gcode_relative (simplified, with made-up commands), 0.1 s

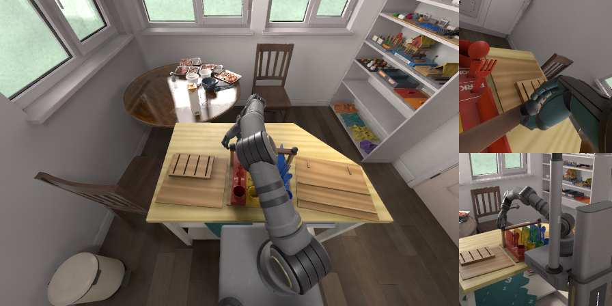R 522 146 172, 0 0 -100, -40 91 0, 35, tips 12 16 105, 18 63 106, 4 63 105. Base. Head 0 52. Camera 16 159 751, 62 0 -78, 0 -100 0

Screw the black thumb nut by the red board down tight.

G4 P0
